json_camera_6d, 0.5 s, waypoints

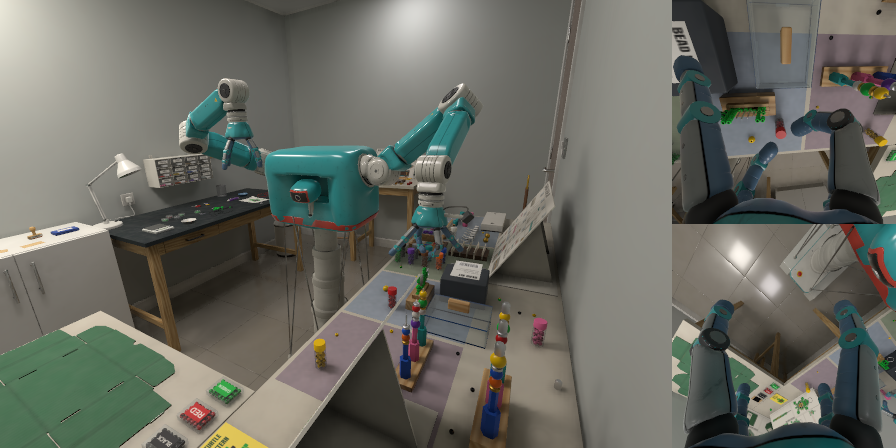R -297 -194 1010, 5 95 29, 84 12 -52, 126, tips 0 -73 123, 72 0 123, 0 72 123, -72 0 123. L 231 78 800, -1 98 20, 24 20 -95, 24, tips 0 19 111, 95 0 110, 0 -19 111, -96 0 109. Base. Camera 496, -5 -95 -29
{"right": {"position": [-0.297, -0.194, 1.010], "rotation": [0.534, -0.273, 0.800, 0.844, 0.120, -0.522], "gripper": 0.126, "thumb": [0.000, -0.073, 0.123], "index": [0.072, 0.000, 0.123], "middle": [0.000, 0.072, 0.123], "ring": [-0.072, 0.000, 0.123]}, "left": {"position": [0.231, 0.078, 0.800], "rotation": [0.970, -0.039, 0.240, 0.243, 0.201, -0.949], "gripper": 0.024, "thumb": [0.000, 0.019, 0.111], "index": [0.095, 0.000, 0.110], "middle": [0.000, -0.019, 0.111], "ring": [-0.096, 0.000, 0.109]}, "base": [0.000, 0.000, 0.000]}

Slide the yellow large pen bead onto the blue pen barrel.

{"right": {"position": [-0.296, -0.194, 1.010], "rotation": [0.534, -0.273, 0.800, 0.844, 0.120, -0.522], "gripper": 0.126, "thumb": [0.000, -0.073, 0.123], "index": [0.072, 0.000, 0.123], "middle": [0.000, 0.072, 0.123], "ring": [-0.072, 0.000, 0.123]}, "left": {"position": [0.231, 0.078, 0.800], "rotation": [0.970, -0.040, 0.240, 0.243, 0.202, -0.949], "gripper": 0.024, "thumb": [0.000, 0.019, 0.111], "index": [0.097, 0.000, 0.108], "middle": [0.000, -0.019, 0.111], "ring": [-0.096, 0.000, 0.108]}, "base": [-0.074, 0.000, 0.002]}
